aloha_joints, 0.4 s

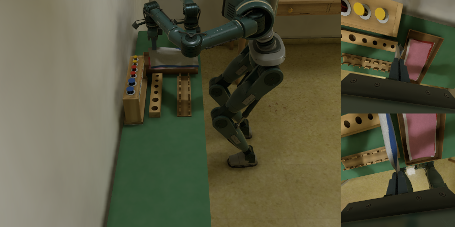R joints 89 -8 -87 91 -91 93 -81, 324 135 188, 0 0 -100, 0 -100 0, 3. L joints 84 30 -78 88 84 -99 57, 508 129 197, 1 1 -100, -1 -100 -1, 2. Torso joints 349. Base. Camera 349 1644 1195, 5 -72 -69, -100 -2 -4
[1.467, 0.517, -1.355, 1.533, 1.458, -1.733, 0.987, 0.02, 1.546, -0.146, -1.512, 1.591, -1.591, 1.630, -1.408, 0.02, 0.349, 0.000, 0.000, 0.000]

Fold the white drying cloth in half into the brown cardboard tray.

[1.447, 0.461, -1.371, 1.480, 1.431, -1.706, 0.990, 0.02, 1.524, -0.088, -1.536, 1.636, -1.611, 1.610, -1.420, 0.01, 0.349, 0.000, 0.000, 0.000]
